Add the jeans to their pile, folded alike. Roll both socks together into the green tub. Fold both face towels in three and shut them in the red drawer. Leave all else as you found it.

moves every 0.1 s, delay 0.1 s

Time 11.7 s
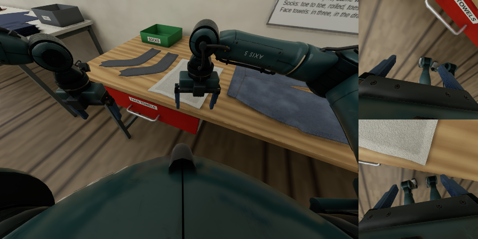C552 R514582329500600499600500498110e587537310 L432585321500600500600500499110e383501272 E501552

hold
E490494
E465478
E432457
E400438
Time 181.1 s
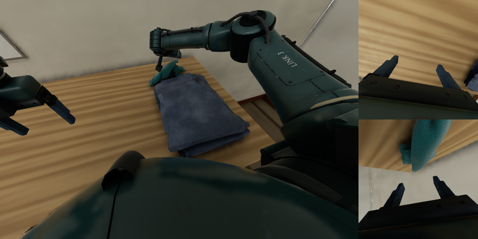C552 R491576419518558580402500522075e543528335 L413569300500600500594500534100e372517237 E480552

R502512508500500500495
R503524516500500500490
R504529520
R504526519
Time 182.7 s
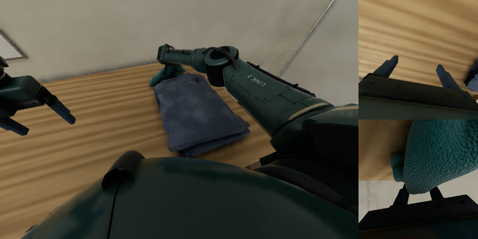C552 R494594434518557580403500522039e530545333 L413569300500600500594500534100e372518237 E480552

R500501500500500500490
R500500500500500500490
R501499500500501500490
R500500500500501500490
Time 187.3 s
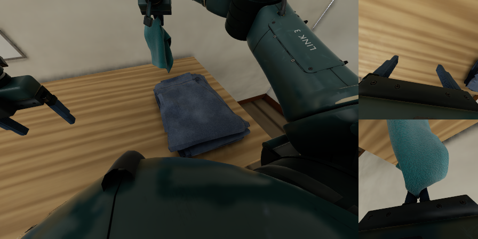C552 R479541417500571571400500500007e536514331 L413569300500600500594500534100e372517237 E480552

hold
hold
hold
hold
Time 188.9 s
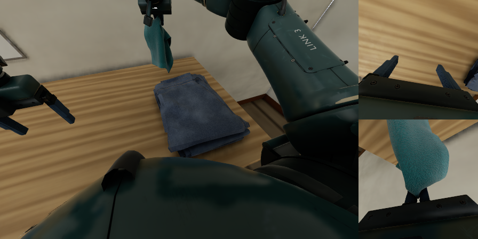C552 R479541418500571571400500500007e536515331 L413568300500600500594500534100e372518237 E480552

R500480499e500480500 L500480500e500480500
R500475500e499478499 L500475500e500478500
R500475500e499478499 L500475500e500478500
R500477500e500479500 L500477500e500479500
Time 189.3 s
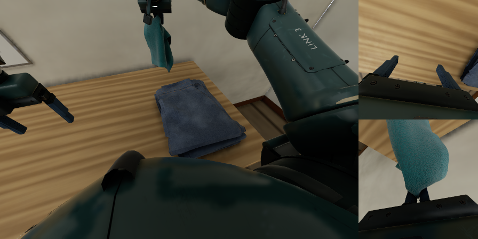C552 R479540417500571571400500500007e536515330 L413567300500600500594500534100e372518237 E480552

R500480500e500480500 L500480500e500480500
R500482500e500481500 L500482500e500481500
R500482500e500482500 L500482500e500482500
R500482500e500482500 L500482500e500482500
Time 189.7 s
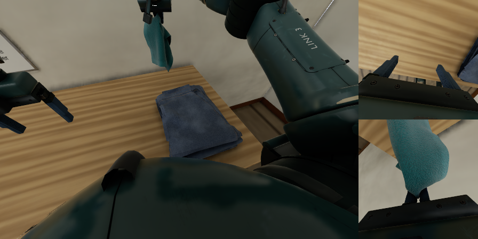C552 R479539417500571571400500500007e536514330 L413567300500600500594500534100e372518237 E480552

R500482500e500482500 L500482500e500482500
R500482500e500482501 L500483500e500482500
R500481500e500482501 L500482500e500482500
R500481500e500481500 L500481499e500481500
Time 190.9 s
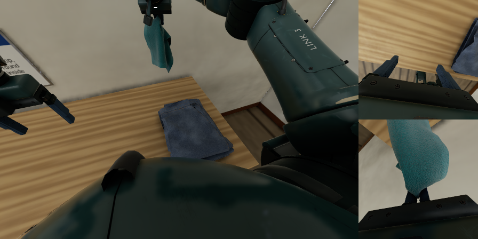C552 R479541418500571571400500500007e536515331 L413568300500600500594500534100e372518237 E480552

hold
hold
hold
hold
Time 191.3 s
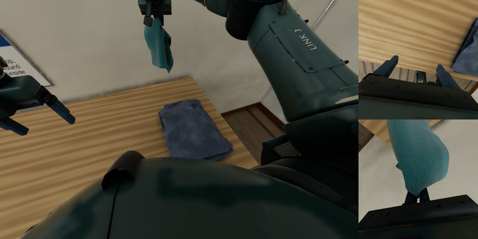C552 R479541417500571571400500500007e536514331 L413569300500600500594500534100e372517237 E480552

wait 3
B500501500
B499503500
B499505500
B499507500
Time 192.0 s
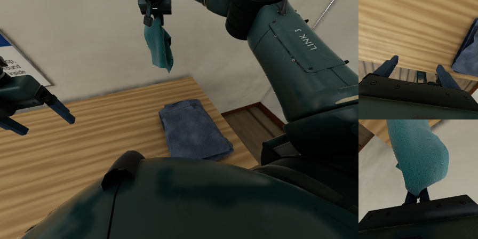C552 R479541417500571571400500500007e536514331 L413568300500600500594500534100e372517237 E480552

B499509500
B498511500
B497514500
B497516500
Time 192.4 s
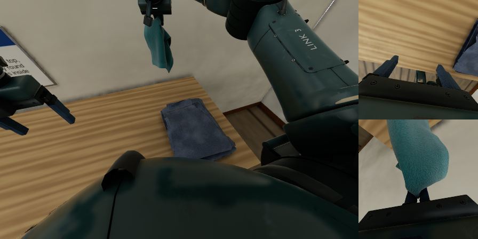C552 R479541417500571571400500500007e537514331 L413568300500600500594500534100e373517237 E480552

B497517500
B497519500
B497521500
B496523500
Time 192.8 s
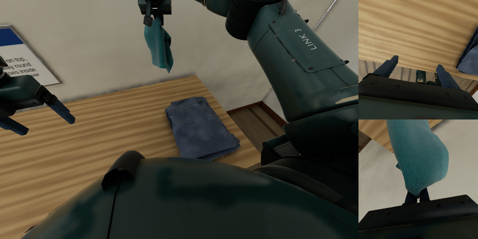C552 R479541417500571571400500500007e537514331 L413568300500600500594500534100e373517237 E480552

B496524500
B496525500
B495527499
B495529499
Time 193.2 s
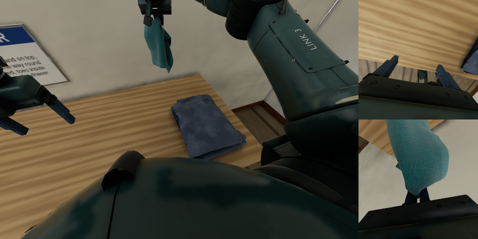C552 R479541417500571571400500500007e537514331 L413568300500600500594500534100e373517238 E480552

B495531500
B495532500
B494533500
B494535500
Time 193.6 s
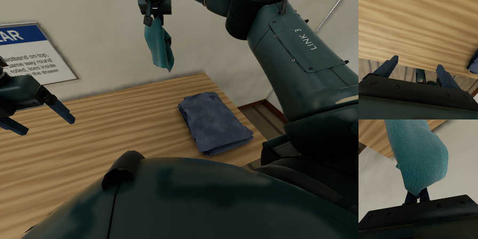C552 R479541417500571571400500500007e538514331 L413568300500600500594500534100e374517238 E480552

B494536500
B494536500
B493537500
B493539500
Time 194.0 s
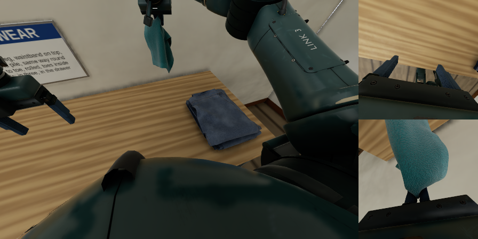C552 R479541417500571571400500500007e538514332 L413568300500600500594500534100e374517238 E480552

B493539499
B494540500
B494540500
B493540500
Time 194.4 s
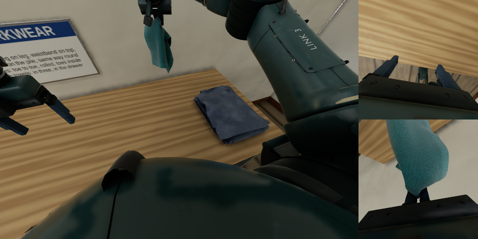C552 R479541417500571571400500500007e538514332 L413568300500600500594500534100e374517238 E480552

B493541499
B493541500
B493541500
B493541500
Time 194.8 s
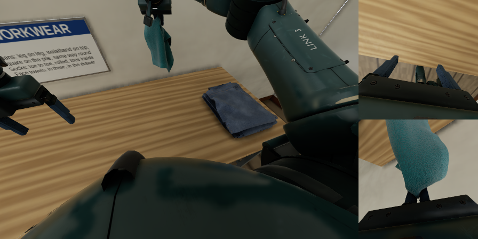C552 R479541417500571571400500500007e536514331 L413568300500600500594500534100e372517237 E480552

B493542500
B493542500
B493541500
B493540499
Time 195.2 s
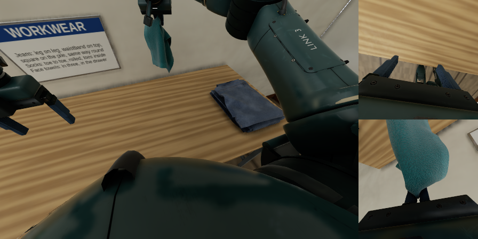C552 R479541417500571571400500500007e538514332 L413568300500600500594500534100e374517238 E480552

B493539499
B493539500
B494538500
B494537500
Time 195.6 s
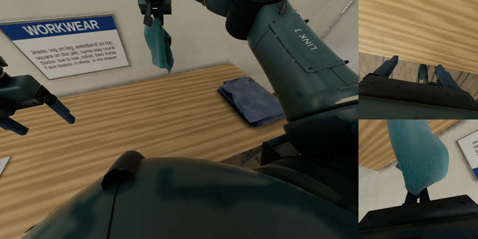C552 R479541417500571571400500500007e538514332 L413568300500600500594500534100e374517238 E480552

B494537500
B494536500
B494534500
B494533500
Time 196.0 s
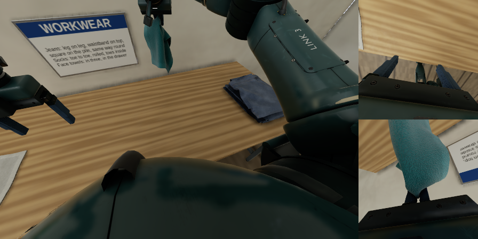C552 R479541417500571571400500500007e538514332 L413568300500600500594500534100e374517238 E480552

B494532500
B495531499
R500500500 B495529500
B495527500
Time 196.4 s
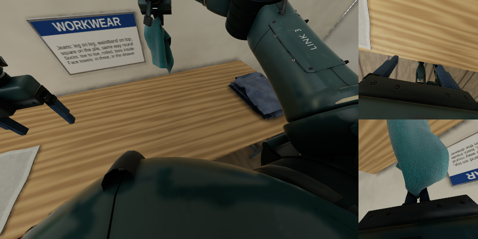C552 R479541417500571571400500500007e538514331 L413568300500600500594500534100e374517238 E480552

B496526500
B496525500
B496523500
B496521500
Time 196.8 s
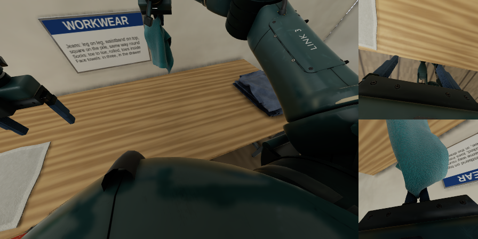C552 R479541417500571571400500500007e537514331 L413568300500600500594500534100e373517238 E480552

B497519500
B497517500
B498515500
B498513500
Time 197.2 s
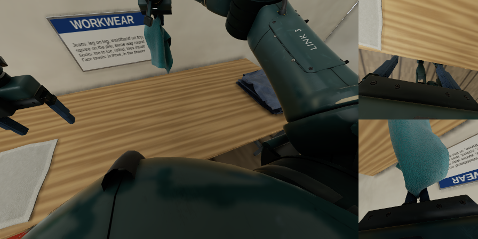C552 R479541417500571571400500500007e537514331 L413568300500600500594500534100e373517237 E480552

B498511500
B498509499
B499507499
B499505500
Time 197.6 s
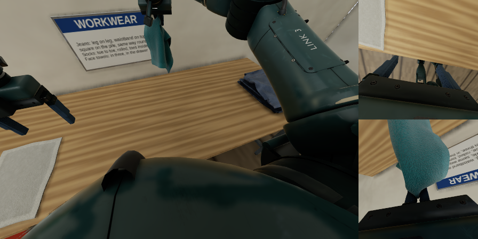C552 R479541417500571571400500500007e537514331 L413568300500600500594500534100e373517237 E480552

B499503501
hold
hold
hold
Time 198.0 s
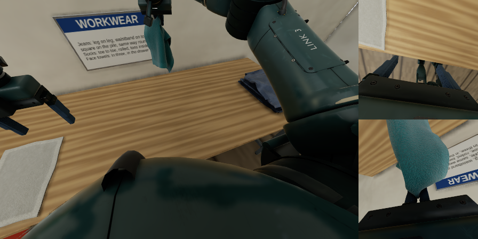C552 R479541417500571571400500500007e536514331 L413568300500600500594500534100e372517237 E480552

hold
hold
hold
hold
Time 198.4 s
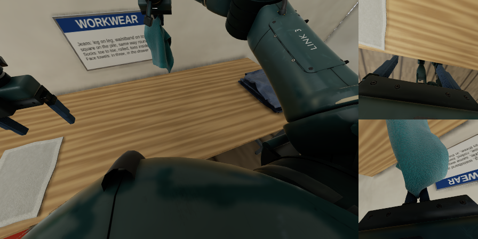C552 R479541417500571571400500500007e536514331 L413568300500600500594500534100e372517237 E480552

hold
hold
hold
R496499483497495499500
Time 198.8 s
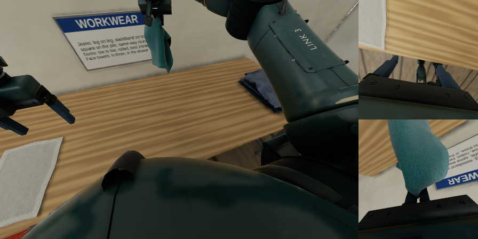C552 R479541417500571571400500500007e536514331 L413568300500600500594500534100e372517237 E480552

R493498467494490498500
R492497459492488498500
R491498459492488498500
R490499459492488498500
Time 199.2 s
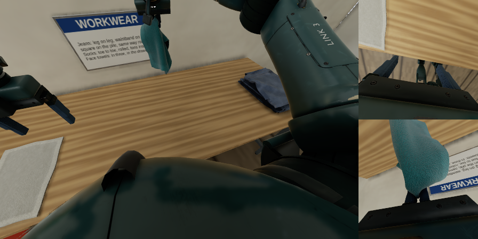C552 R476540404493577564401502487007e543511331 L413568300500600500594500534100e372517237 E480552

R491499460492488498500e513492498
R492498460492488498500
R492497459492488498500
R491498459491488498500
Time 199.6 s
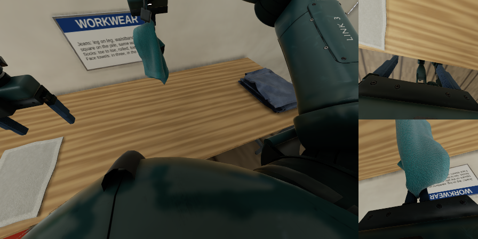C552 R473539387485583553405502469007e550508330 L413568300500600500594500534100e372517237 E480552

R491498460492488498500
R492498459492488498500
R493498462492489498500
R495499476495493498500e500495498
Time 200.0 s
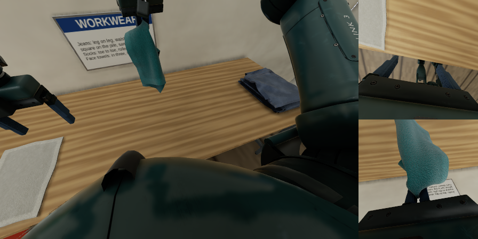C552 R469538369479589540412501453007e552507330 L413568300500600500594500534100e372517237 E480552

R498500491
hold
hold
hold
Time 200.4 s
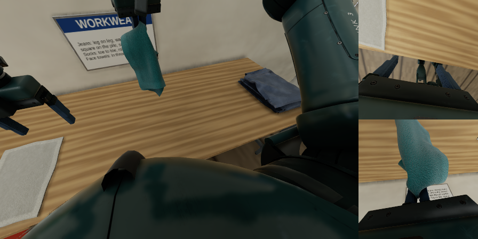C552 R469538365479591537414501450007e552506329 L413569300500600500594500534100e372517237 E480552

hold
R500499501
hold
hold
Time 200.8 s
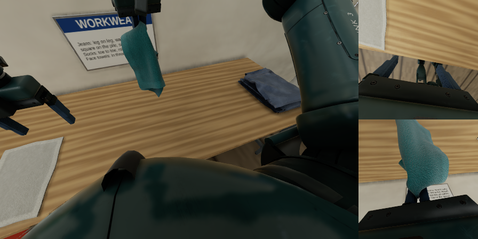C552 R469538365479591537413500450007e552506329 L413568300500600500594500534100e372517237 E480552

hold
hold
hold
E506496
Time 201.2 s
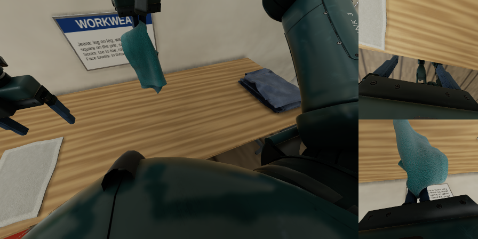C552 R469538365479591537414500450007e552506329 L413568300500600500594500534100e372517237 E480552

E526478
E553455
E574437
E573438
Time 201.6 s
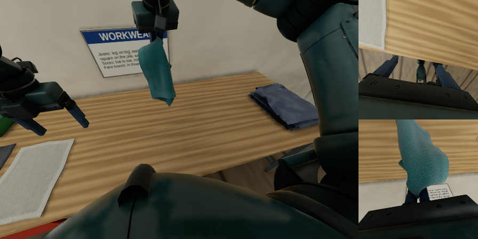C543 R491541367486591540406501465007e567508318 L425571312500600500599500517100e375520257 E490544

E551457
hold
hold
hold
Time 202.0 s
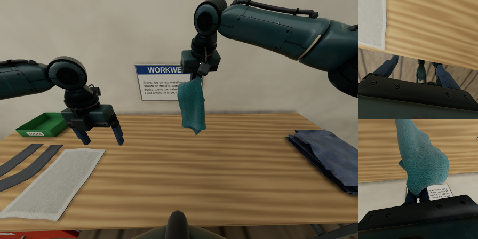C535 R514543366493591542402501482007e581511304 L440573322500600500600500500100e381522277 E500535

hold
hold
hold
hold
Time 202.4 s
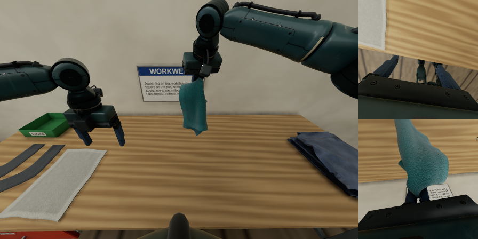C535 R515543366493591542402501482007e581511303 L440574323500600500600500500100e381522278 E500535

hold
hold
hold
hold
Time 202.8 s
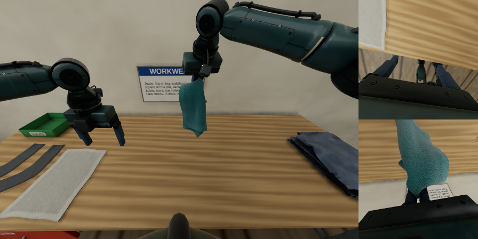C535 R515543366493591542402500482007e581511303 L440574323500600500600500500100e381522278 E500535

hold
hold
hold
hold
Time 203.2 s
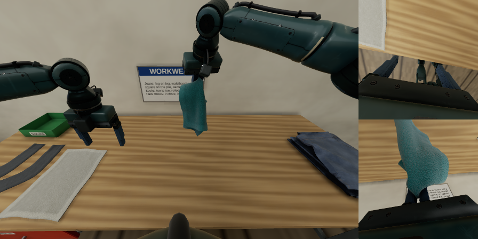C535 R515543366493591542402500482007e581511303 L440574323500600500600500500100e381522278 E500535

hold
hold
hold
hold
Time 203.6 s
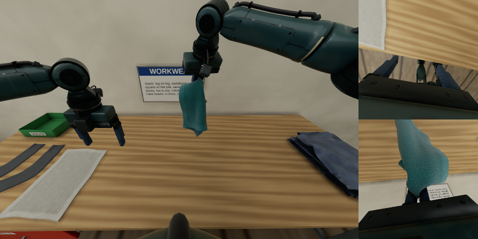C535 R515543366493591542402500482007e581511303 L440574323500600500600500500100e381522278 E500535

hold
hold
hold
hold
